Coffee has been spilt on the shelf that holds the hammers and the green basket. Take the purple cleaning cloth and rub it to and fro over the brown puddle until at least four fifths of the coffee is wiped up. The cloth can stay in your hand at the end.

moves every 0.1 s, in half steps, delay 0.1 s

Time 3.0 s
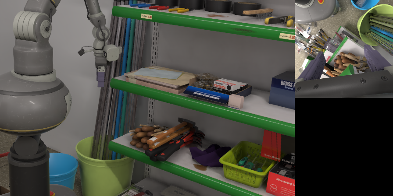C518 R453636718500600500484500599094e425499701

hold
R500498500
Re491502494
Re483506489
Re476512485
Re474512483
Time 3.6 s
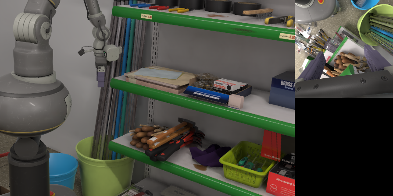C518 R453636718500600500484500599094e423500700

R500500500e479514486
R500500500e483512489
hold
hold
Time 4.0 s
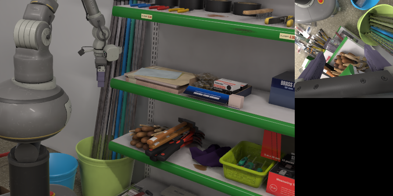C518 R453636718500600500484500599094e420502698

hold
hold
R498502480
R496502460500502500500
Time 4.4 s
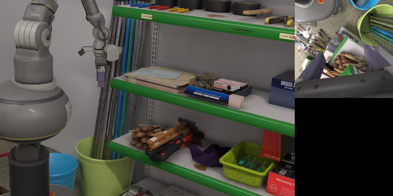C518 R453636717500600500484500599094e420502698

R497504439502506500500
R503506428502508498500
R512510420504512497500
R520514412505518497500
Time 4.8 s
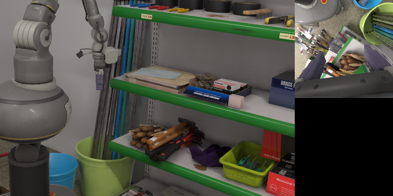C518 R454637706501600501488499599094e425500691

R532520407507526496500
R539524404509532494497
R547526404511538494500
R552526407513542493496
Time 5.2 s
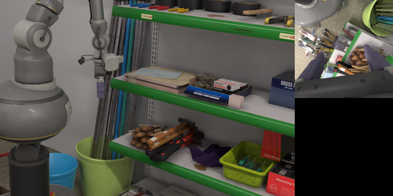C518 R460641689505600506505494600094e444500675

R561530410517548494500e616534334
R569534410519552494500e604546316
R581538407523560495500e588560299
R588540406528566496500e568572287
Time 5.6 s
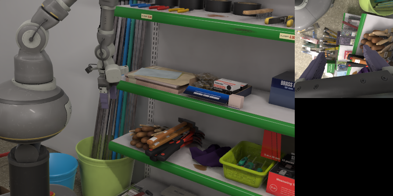C518 R471647674511598514535483592090e463507646

R597544406532572497500
R604548411535574499496
R611552415537576502500
R614554421540574504500
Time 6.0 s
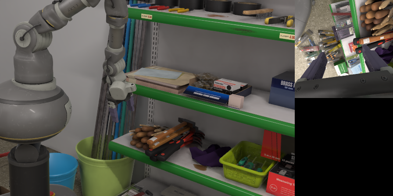C518 R489655658520594526570468564086e469522611

R618554428542574505500
R621556436542572507500
R626556447543570509500
R628558459543566511497
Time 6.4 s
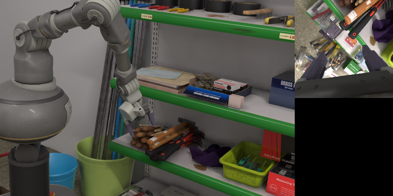C518 R510665647530588538590461519086e466542588

R627558471544562513500
R625560484544558515500
R622558499542552516500
R617556514540548516500
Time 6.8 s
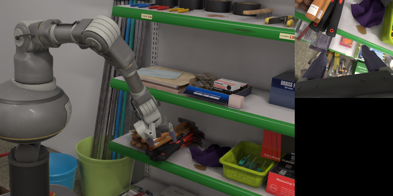C518 R532675643537579548593470477083e469561585

R610552528538544514500
R602548538536542515500
R594542548534538515500
R583538554532534514497
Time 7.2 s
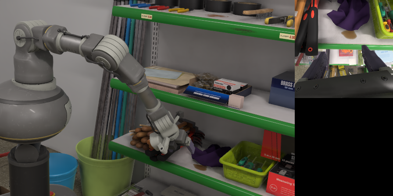C518 R550683648543572555585488449083e476576594

R572534558527526511500
R561530559518518508500
R551526557511510504500
R542520554
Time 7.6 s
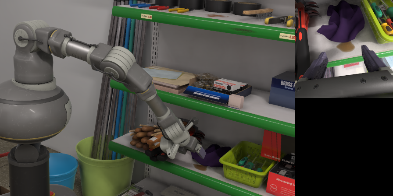C518 R562689658546567558578500438080e481586607

R529514541
R516508525
hold
hold
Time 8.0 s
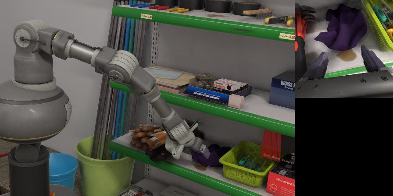C518 R566691662547567558578500437080e483589613

hold
hold
R506500511498502500500
R516502527498508500500
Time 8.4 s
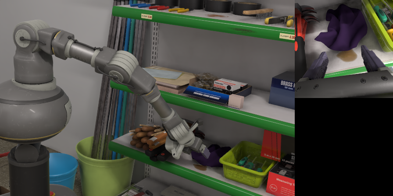C518 R566691663547567558578500437080e483590614

R530508547498514500500
R541516559498522500500
R544530564496524503500
R542544563496526503500
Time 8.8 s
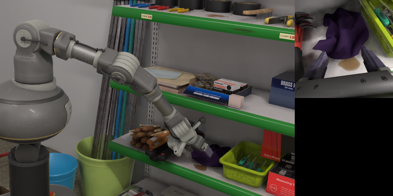C518 R572693672552568552571500429080e484594624

R535554550496526503500
R526558535498522500500
R516548519498516500500
R508532509
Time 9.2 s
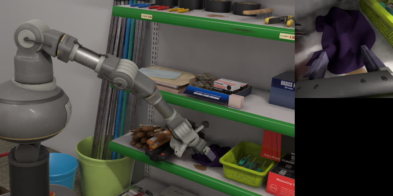C518 R577703679557570544561500421080e483605639

R505518503
R500512502
R500510502
R500510500
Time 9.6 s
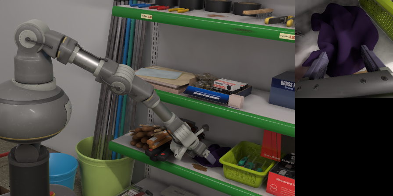C518 R577706680557570543560500420080e481609642

hold
hold
hold
hold
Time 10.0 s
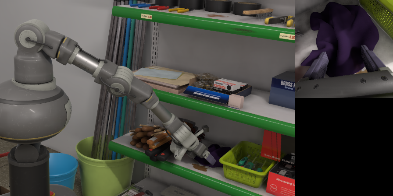C518 R578706680558570543560500420080e480611643

R498504498
R498504498500500500490
R498504500500500500490
R498502500500500500490
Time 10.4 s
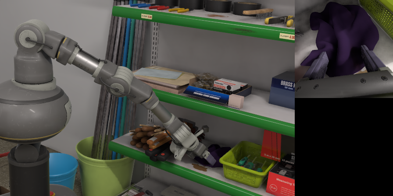C518 R578706680558569543560499420080e480611643

hold
R498504498500500502490
R498504500500500502490
R498504500500500502490
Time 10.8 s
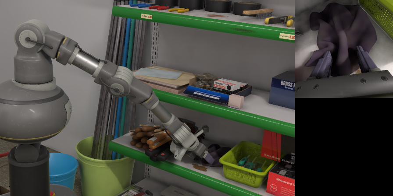C518 R578706680558569543560500420060e480612644

R498504500500500500490
R498504500500500500490
hold
hold
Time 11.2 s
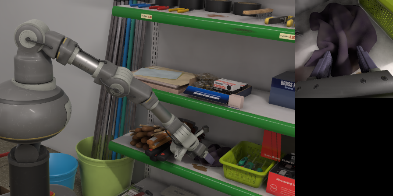C518 R578706680558569543560499420050e480612644

R496504501500500502490
R496504501500500502490
R496504501500500502490
hold
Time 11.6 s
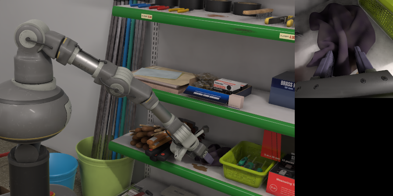C518 R578706680558569543559500420040e480612644

R496506499500500500490
R496506499500500500490
R496504499500500502490
R496504501
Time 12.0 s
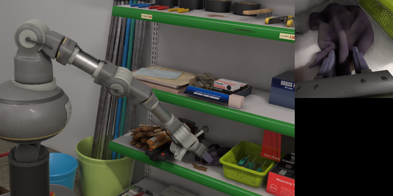C518 R578706679558569543559500419033e480612643

R496504501498500502490
R496506501500500500490
R496504501500500500490
R496504501500500502490
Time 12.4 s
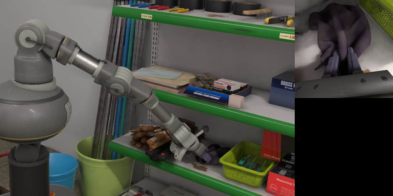C518 R578706679559569543559499419013e480612643

R496504501500500502493
R496506501500500502494
R496506501500500502495
R496504501500498502495
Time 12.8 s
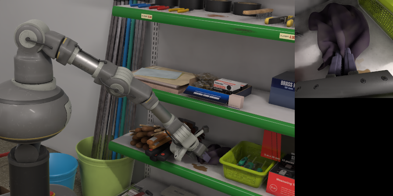C518 R578706679558569543559500419009e480612644

hold
hold
R496504501498500500500
hold
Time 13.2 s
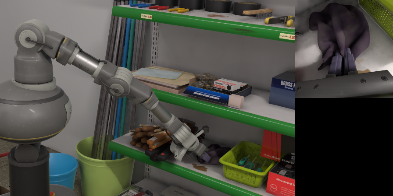C518 R578706680558569543560500420009e480612644

hold
hold
R495504495
R489504476502502502500
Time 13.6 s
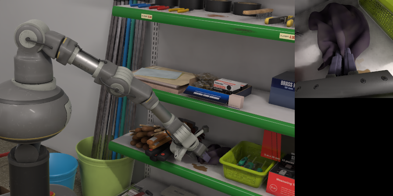C518 R578706679558569542560499420009e480611643

R484504454502504502500
R486504432500506502500
R492504424500506502500
R507504425498506502500
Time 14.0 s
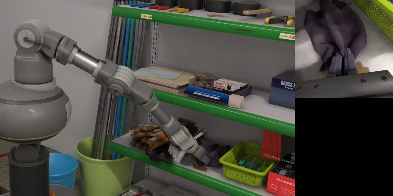C518 R576706670559569541557500418009e481608633

R513504438500504502500
R501504467498500502500
R479504496498492502500
R452504524498484502500
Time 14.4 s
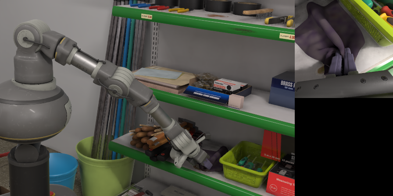C518 R577706663559569541557500418009e481608631

R431504541500476502500
R424504549502474502500
R430504545502476502500
R451502531500482502500
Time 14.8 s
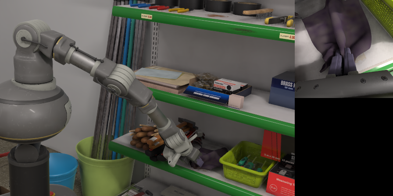C518 R566706669553569548567500426009e481604621

R478504511500492502500
R510504488500504502500
R538504467500514502500
R559504449498524500500
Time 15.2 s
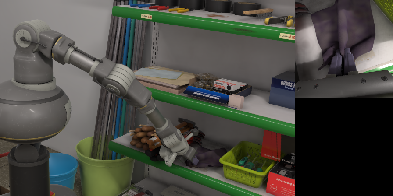C518 R566706669553569549567501426009e481603621

R566504445498526500500
R559504451498524500500
R542504465500518500500
R512504487500506500500
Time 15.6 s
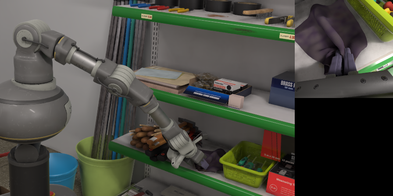C518 R575706661558570542557501418009e481607628

R483504508500496500500
R452504526498484500500
R431504543500478500500
R424504549500474502500
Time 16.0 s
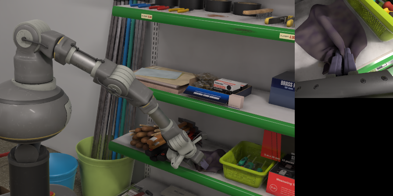C518 R570706663557569544562500421009e481605622

R432504547500476502500
R454504532500482502500
R479504515500492502500
R512504489500504502500
